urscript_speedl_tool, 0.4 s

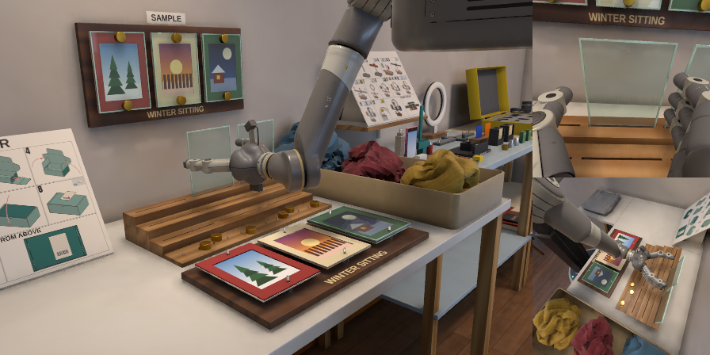R -129 239 1123, -70 5 72, 72 0 70, 142, tips 0 -83 176, 30 81 179, 0 82 178, -30 82 179. Camera 401, -1 25 97, 100 3 0

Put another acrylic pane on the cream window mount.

speedl(in_tool([-0.001, 0.003, 0.050, 0.00, 0.00, 0.00]), a=5)
rq_move(18)
set_thumb([0.000, 0.000, 0.000])
set_index([0.000, 0.000, 0.000])
set_middle([0.000, 0.000, 0.000])
set_ring([0.000, 0.000, 0.000])
